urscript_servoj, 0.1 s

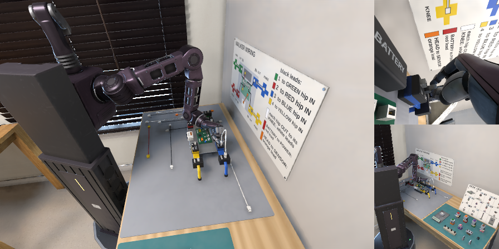R joints -61 131 -24 119 61 -79 153, 147 -555 110, -62 -42 -66, 10 -88 47, 0, tips 7 33 103, 15 48 106, 6 38 53, -8 36 47, -18 35 43. Torso joints 614. Base. Camera -435 -604 646, 76 26 -60, 27 -96 -8
servoj([-1.0727, 2.2869, -0.4190, 2.0701, 1.0660, -1.3790, 2.6687])
rq_move(255)
set_thumb([0.007, 0.033, 0.103])
set_index([0.015, 0.048, 0.106])
set_middle([0.006, 0.038, 0.053])
set_ring([-0.008, 0.036, 0.047])
set_little([-0.018, 0.035, 0.043])
set_torso([0.614])
set_base([0.000, 0.000, 0.0000])

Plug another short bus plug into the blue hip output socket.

servoj([-1.0704, 2.2865, -0.4216, 2.0712, 1.0664, -1.3772, 2.6676])
set_thumb([0.006, 0.030, 0.103])
set_index([0.013, 0.051, 0.106])
set_ring([-0.009, 0.036, 0.047])
set_base([0.000, 0.000, -0.0003])
